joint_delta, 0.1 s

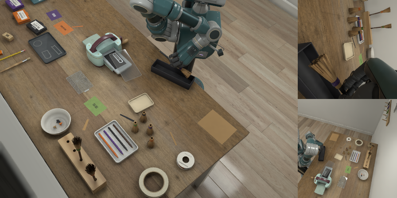R joints 153 18 -103 131 -56 108 -77, 273 -88 95, -24 -53 -81, 92 -38 -3, 3, tips 15 37 125, 21 54 126, 4 55 126, -12 49 121, -27 50 109. Torso joints 378. Camera 1154 -187 1086, -56 0 -83, -10 99 6

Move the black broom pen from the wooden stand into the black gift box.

R485497488532480466524497t500506498i500497499m500497499r500499500l500500500
